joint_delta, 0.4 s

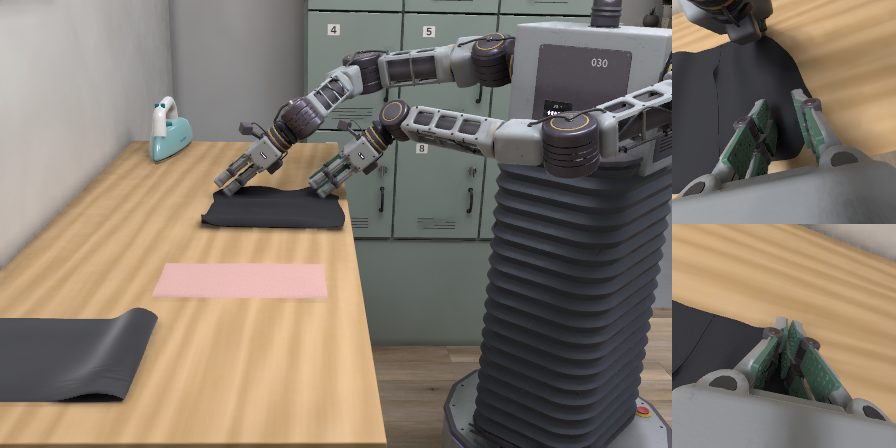R joints 57 75 -67 101 32 -72 -96, 640 -571 911, 51 -54 -67, -73 -68 0, 5. L joints 71 -20 -91 72 -148 58 56, 480 -426 912, 52 -55 -65, -73 -68 -1, 31. Torso joints 304. Camera 1660 709 1379, -70 -64 -33, -68 73 2

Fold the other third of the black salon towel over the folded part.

R498498498496500503501501 L498517502517508501498481
